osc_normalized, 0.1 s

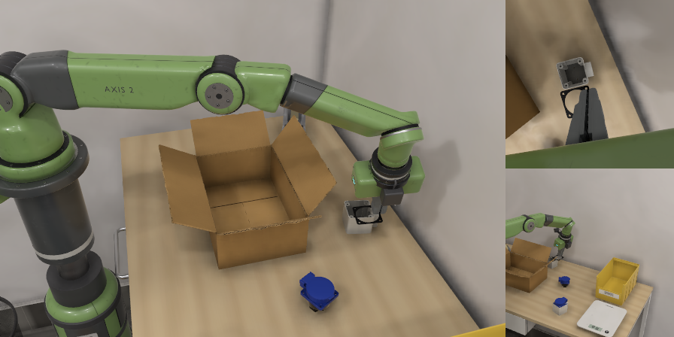R 520 315 71, -9 29 -95, 83 54 9, 1. Camera 659 -381 682, -41 68 -61, 86 51 0

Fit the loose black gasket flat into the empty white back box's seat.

[0.000, 0.000, 0.000, 0.000, 0.000, 0.000, 1.00]
